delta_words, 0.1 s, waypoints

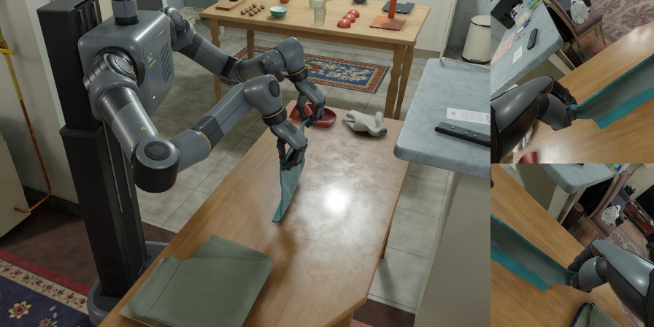R 103 716 1046, -19 98 7, 93 21 -30, 0, tips 16 39 124, 24 51 125, 6 49 125, -13 48 121. L 178 714 1264, -18 98 5, -93 -19 32, 0, tips 16 -44 121, 25 -59 125, 6 -57 124, -13 -51 121. Base. Camera 1657, -1 57 82, 100 1 0

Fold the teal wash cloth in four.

R right 21 down 20 near 11 tipleft 1t505534483i498478489m500490494r499501500 L right 23 down 19 near 5 tipnear 1 ccw 1 tipright 2t505478488i498520491m500509495r500499500 B500500500
